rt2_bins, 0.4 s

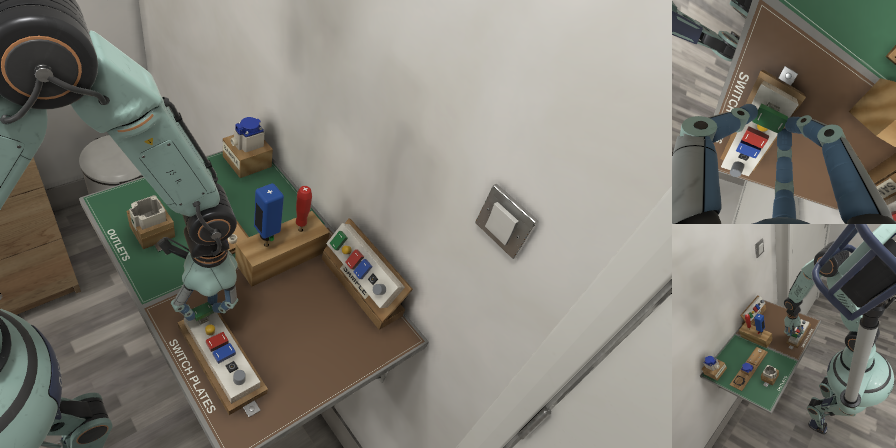R 351 -26 883, 0 0 -100, 99 10 0, 25, tips 0 -42 147, 8 6 147, -8 6 146. Base. Camera 164 -578 1776, 42 53 -74, 86 -49 14

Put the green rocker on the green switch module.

0 128 127 117 128 129 127 236 128 128 128 128 128 128 128 128 128 128 128 128
